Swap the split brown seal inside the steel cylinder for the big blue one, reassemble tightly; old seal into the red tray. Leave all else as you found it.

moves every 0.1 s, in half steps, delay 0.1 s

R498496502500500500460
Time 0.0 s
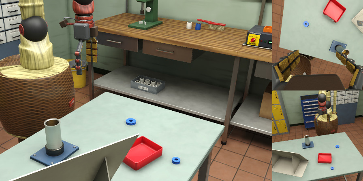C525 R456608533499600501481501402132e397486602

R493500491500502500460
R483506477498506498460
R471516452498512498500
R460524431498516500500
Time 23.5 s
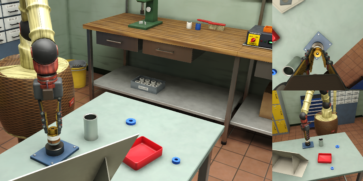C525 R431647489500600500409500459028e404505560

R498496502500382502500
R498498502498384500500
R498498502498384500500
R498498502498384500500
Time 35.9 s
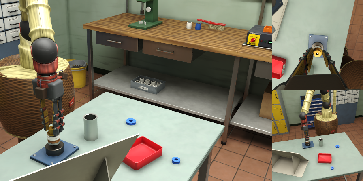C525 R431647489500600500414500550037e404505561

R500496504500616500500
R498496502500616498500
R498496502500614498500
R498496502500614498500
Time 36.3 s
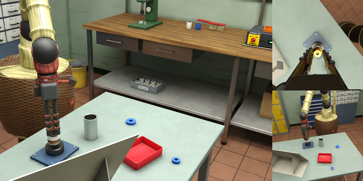C525 R431647489500600500477500597037e404505561

R498496502500616500500
R498496502500608500500
R500496502500570500500
R500496504498528500500
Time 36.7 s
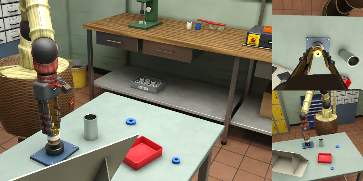C525 R431647489500600501552500586037e404506561

hold
R498498504500500500482
R498498502
hold
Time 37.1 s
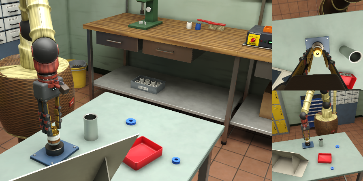C525 R431647489500600500556500583037e404506561

hold
hold
Re503492490
R498496502498496500500
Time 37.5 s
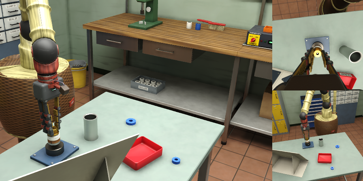C525 R432647489500600500556500583029e404506561

R498494502500484500500
R498494502500466500500
R498494502500432500500
R498494502498402500500
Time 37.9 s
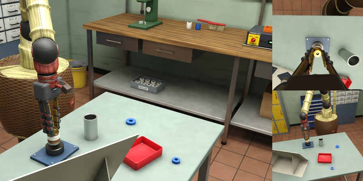C525 R432647489500600500534500594028e404505560

R498494502498388500500
R498494502500386500500
R498494502500384502500
R498494502498384502500
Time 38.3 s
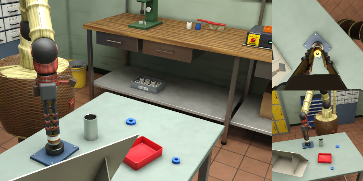C525 R432647489500600500455500590028e404505561

R498494502498384500500
R498496502500384500500
R498496502500384500500
R498496502500386502500
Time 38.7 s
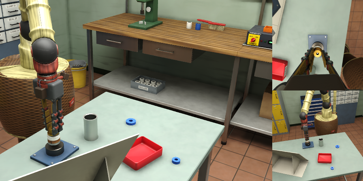C525 R432647489500600500407500538028e404505561

R498496502500386502500
R498496502498384502500
R498496502498384502500
R498496502500384502500
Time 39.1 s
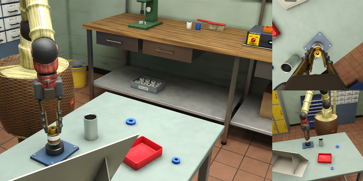C525 R432647489500600500414500449028e404505561

R498496502500384502500
R498496502500384502500
R498496504498384500500
R498496504498384500500
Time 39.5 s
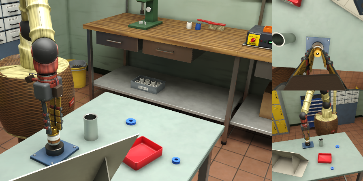C525 R432647489500600501468501405028e404505560

R498496504498386502500
R498496502498386502500
R498496502498384502500
R498496502500384500500
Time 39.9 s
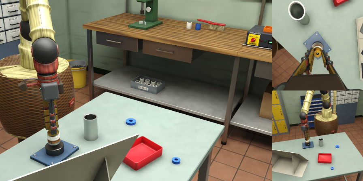C525 R432647489500600500556500417028e404505561

R498496502500384500500
R496496502500384500510
R498496502498384502508
R498496502498392502500
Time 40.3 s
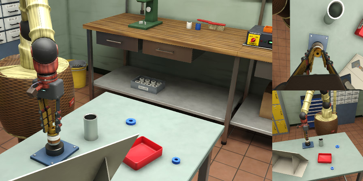C525 R432647489500600501599500485028e404505561

R496496502498430500500
R498496502500472500500
hold
R500496504
